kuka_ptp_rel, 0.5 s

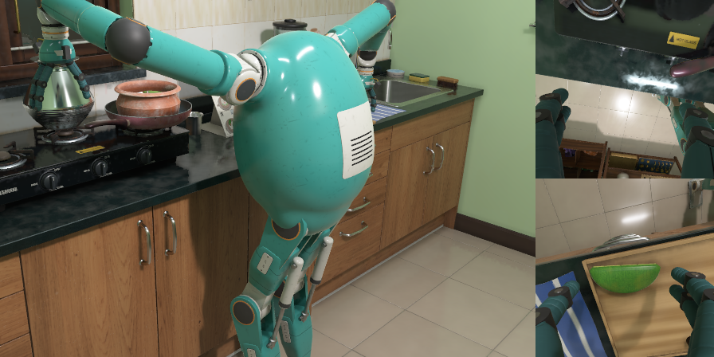R joints 67 119 -114 77 135 -52 -124, 150 -743 60, -1 1 -100, 28 96 1, 109, tips 0 -64 146, 12 62 146, -12 63 147. L joints 31 111 -9 96 -68 99 -79, 353 508 298, 0 0 -100, 0 -100 0, 126, tips 0 75 145, 12 -74 147, -12 -74 147. Torso joints 475. Base. Camera -912 1399 661, 54 -76 -36, -81 -59 3

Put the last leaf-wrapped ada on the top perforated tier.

R: PTP_REL {A1 -0.61, A2 -2.40, A3 -2.48, A4 -0.94, A5 2.76, A6 2.72, A7 -1.50}
R: GRIP(108.5)
L: PTP_REL {A1 0.16, A2 -0.36, A3 0.22, A4 0.01, A5 -0.30, A6 0.36, A7 0.21}
